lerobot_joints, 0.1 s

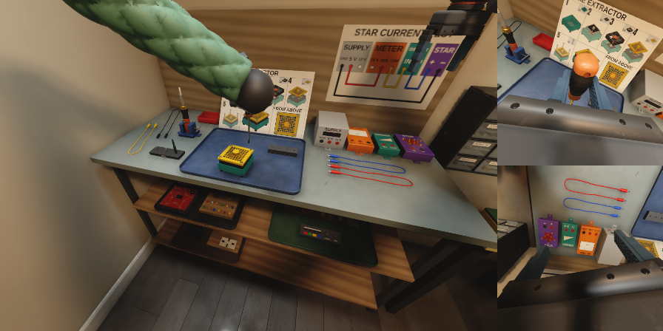R joints -14 122 23 96 121 -92 17, 672 -587 1146, 0 0 -100, 0 100 0, 110. L joints 137 14 -125 122 48 -67 -59, 740 -80 1051, 92 -6 -40, -6 -100 1, 32. Torso joints 489. Camera 146 -15 1260, 78 -8 -62, -11 -99 0
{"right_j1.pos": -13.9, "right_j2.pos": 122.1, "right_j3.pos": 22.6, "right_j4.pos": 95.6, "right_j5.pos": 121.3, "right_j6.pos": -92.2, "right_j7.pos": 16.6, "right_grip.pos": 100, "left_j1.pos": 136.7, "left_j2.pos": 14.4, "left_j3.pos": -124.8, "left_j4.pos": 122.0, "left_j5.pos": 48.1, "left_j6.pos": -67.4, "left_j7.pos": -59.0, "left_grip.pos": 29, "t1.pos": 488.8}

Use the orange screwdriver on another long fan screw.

{"right_j1.pos": -14.1, "right_j2.pos": 122.2, "right_j3.pos": 22.6, "right_j4.pos": 95.5, "right_j5.pos": 121.3, "right_j6.pos": -92.2, "right_j7.pos": 16.5, "right_grip.pos": 100, "left_j1.pos": 136.7, "left_j2.pos": 15.3, "left_j3.pos": -124.7, "left_j4.pos": 115.5, "left_j5.pos": 61.6, "left_j6.pos": -64.4, "left_j7.pos": -67.4, "left_grip.pos": 21, "t1.pos": 489.0}
